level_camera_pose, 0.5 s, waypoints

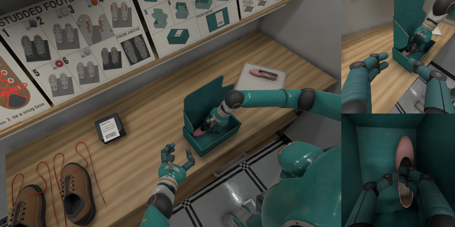R 112 807 416, -34 94 -5, -55 -16 82, 0, tips 0 -9 145, 12 8 146, -12 6 147. L -28 646 248, 23 46 86, 97 -1 -26, 42, tips 0 30 145, 12 -29 147, -12 -29 147. Base. Camera 1636, -8 84 54, 100 10 0
R528702354466594495445484582000t500500500i500500500m500500500 L493662312523546586597499474042t500500500i500500500m500500500 B500500500

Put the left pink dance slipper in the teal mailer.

R528702354466594495445485582016t500492500i500510500m500510500 L493661312523546586597499474042t500499500i500501500
